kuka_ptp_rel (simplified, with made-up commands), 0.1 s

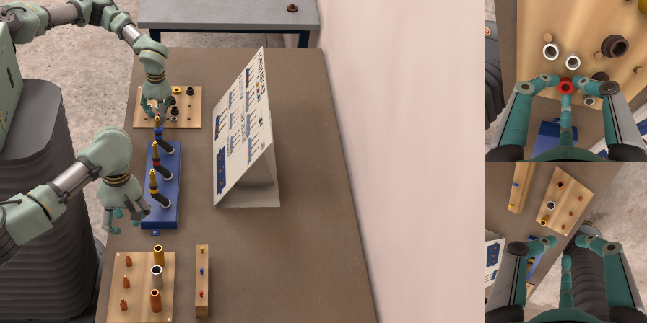R joints 112 63 -100 114 -116 117 11, 422 -337 259, 0 0 -100, -100 0 0, 34, tips 0 -26 147, 22 13 146, -22 13 146. L joints 62 54 -76 107 -141 103 68, 448 292 23, 0 0 -100, 67 75 0, 26, tips 0 20 147, 18 -10 147, -19 -11 147. Torso joints 334. Base. Camera 627 -1221 1375, 5 69 -72, 100 -3 3

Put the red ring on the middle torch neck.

L: GRIP(8.3)
L: SET_thumb({thumb_x 0.0, thumb_y -2.6, thumb_z -1.8})
L: SET_index({index_x -2.6, index_y 1.1, index_z -2.0})
L: SET_middle({middle_x 2.4, middle_y 1.5, middle_z -2.0})
